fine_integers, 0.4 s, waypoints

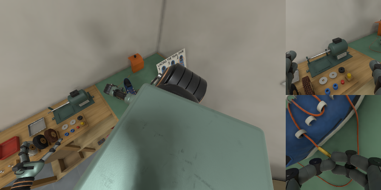R 506 -425 866, 2 -46 -89, -14 88 -46, 0, tips 0 -5 128, 12 5 130, -12 3 130. L 589 134 1075, 62 -76 -19, -78 -59 -20, 126, tips 0 75 145, 12 -74 147, -12 -74 147. Base. Head -62 57. Camera 87 -62 1649, 25 -48 -84, -89 -46 0
50605,-42546,86569,2236,-30351,7408,0,0,-526,12818,1152,457,12976,-1151,347,12992,58893,13424,107466,18292,-11192,16640,12610,0,7515,14544,1152,-7409,14653,-1151,-7409,14653,0,0,0,-10894,9985

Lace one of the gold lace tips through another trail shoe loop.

50589,-41652,86169,2477,-30437,6789,6,0,-379,12719,1152,284,12914,-1151,175,12852,58850,13339,107427,18284,-11200,16652,12610,0,7515,14544,1152,-7410,14652,-1151,-7410,14652,-24,-35,-4,-10873,9990
